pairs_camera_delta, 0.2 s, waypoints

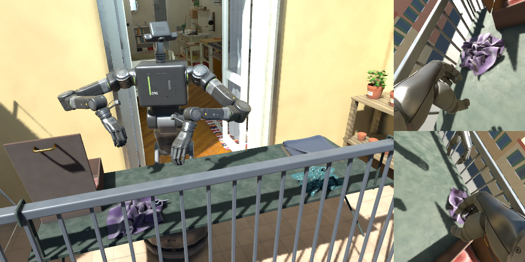R -385 57 1396, 4 91 42, 79 23 -57, 29, tips 15 25 124, 21 69 125, 4 69 125, -12 69 122, -28 71 109. L -80 133 1323, 4 91 42, 53 -38 76, 48, tips 15 -15 124, 21 -79 125, 4 -78 126, -12 -79 122, -28 -81 110. Base. Camera 1623, -4 -91 -42

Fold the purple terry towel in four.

R: position x=+0 y=+0 z=+0 grip=-1 thumb thumb_x=+0 thumb_y=-1 thumb_z=+0 index index_x=+0 index_y=+0 index_z=+0 middle middle_x=+0 middle_y=+0 middle_z=+0 ring ring_x=+0 ring_y=+0 ring_z=+0 little little_x=+0 little_y=-1 little_z=+0 | L: position x=-13 y=+17 z=-5 rotation rx=+0.4 ry=+7.7 rz=+3.5 grip=+1 thumb thumb_x=+0 thumb_y=+0 thumb_z=+0 index index_x=+0 index_y=-1 index_z=+0 middle middle_x=+0 middle_y=+1 middle_z=+0 ring ring_x=+0 ring_y=+0 ring_z=+0 little little_x=+0 little_y=+0 little_z=+0 | base forward=+0 left=+0 turn_left=+0.0
